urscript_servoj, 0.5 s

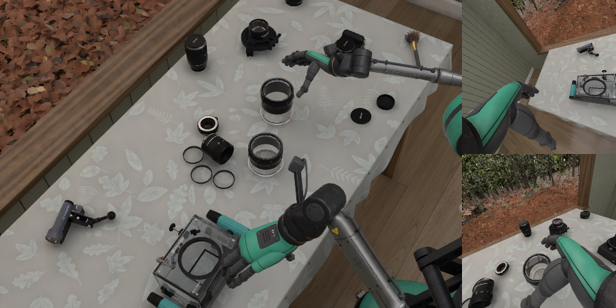R joints -42 38 52 111 29 -42 95, 349 -656 194, 75 4 -66, 5 -100 0, 96, tips 15 -21 118, 21 115 119, 4 115 121, -12 115 117, -28 112 97. L joints 98 16 -63 80 55 -98 53, 583 16 444, 0 0 -100, -100 0 0, 96, tips 15 12 123, 21 -106 124, 4 -106 125, -13 -107 122, -28 -104 102. Torso joints 279. Camera 674 493 1446, -7 -59 -81, -98 18 -5
servoj([-0.7336, 0.6623, 0.9092, 1.9460, 0.5081, -0.7293, 1.6658]) # right
rq_move(0) # right
set_thumb([0.015, -0.021, 0.118]) # right
set_index([0.021, 0.115, 0.119]) # right
set_middle([0.004, 0.115, 0.121]) # right
set_ring([-0.012, 0.115, 0.117]) # right
set_little([-0.028, 0.112, 0.097]) # right
servoj([1.7082, 0.2833, -1.0977, 1.3889, 0.9534, -1.7069, 0.9236]) # left
rq_move(0) # left
set_thumb([0.015, 0.012, 0.123]) # left
set_index([0.021, -0.106, 0.124]) # left
set_middle([0.004, -0.106, 0.125]) # left
set_ring([-0.013, -0.107, 0.122]) # left
set_little([-0.028, -0.104, 0.102]) # left
set_torso([0.279])

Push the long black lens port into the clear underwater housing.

servoj([-0.6937, 0.6522, 0.8607, 1.8265, 0.4640, -0.6643, 1.6530]) # right
set_thumb([0.016, -0.022, 0.118]) # right
set_middle([0.004, 0.114, 0.121]) # right
set_ring([-0.012, 0.114, 0.117]) # right
servoj([1.7097, 0.2826, -1.0970, 1.3878, 0.9538, -1.7078, 0.9229]) # left
